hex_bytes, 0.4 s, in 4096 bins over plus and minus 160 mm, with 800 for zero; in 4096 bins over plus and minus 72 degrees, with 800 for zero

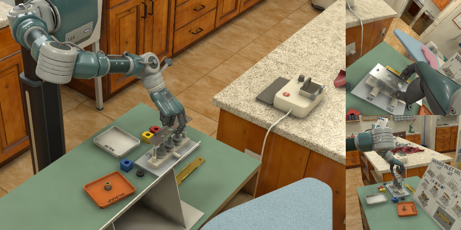R 51 1062 1375, 0 100 1, 80 1 -60, 35, tips 15 22 124, 23 71 125, 6 71 125, -10 42 56, -22 42 51. Base. Camera 2045, 3 59 80, 100 -5 0

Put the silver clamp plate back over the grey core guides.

8077F88487F4801800CAE800800800800800800800800800800800800800800800800800800
